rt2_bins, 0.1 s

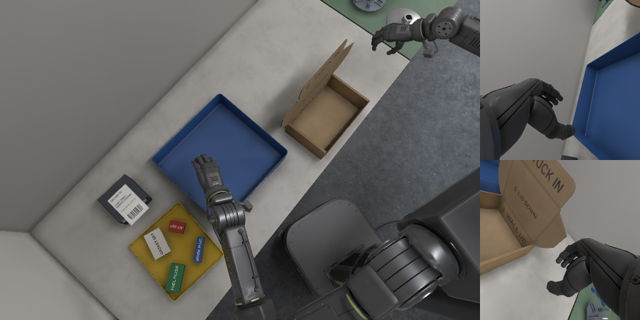R 550 -296 1033, 6 5 -100, 78 62 8, 36, tips 12 15 104, 17 63 105, 3 64 105, -10 63 102, -23 65 91. L 489 405 1054, 44 21 -87, -85 41 -33, 49, tips 12 -8 104, 17 -70 106, 3 -70 105, -10 -70 102, -23 -72 91. Base. Camera 254 440 1986, 22 -14 -96, -52 -85 1

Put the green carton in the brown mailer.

0 128 128 128 128 128 128 143 128 128 128 128 128 128 128 128 128 128 128 128 128 128 128 116 138 128 125 132 141 102 128 128 128 128 128 128 128 128 128 128 128 128 128 128 128 128 128 128
